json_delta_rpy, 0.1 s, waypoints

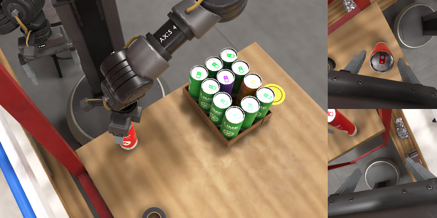R 271 -130 983, 32 0 -95, 0 -100 0, 110. L 453 -4 924, -7 -13 -99, -87 49 0, 77. Camera 834 7 1754, -42 12 -90, 33 94 -3

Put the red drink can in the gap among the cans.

{"right": {"position": {"x": 0.0, "y": 0.1, "z": 0.0}}, "left": {"position": {"x": 0.9, "y": 1.0, "z": 2.0}, "rotation": {"roll": 7.1, "pitch": -3.7, "yaw": -0.7}}}
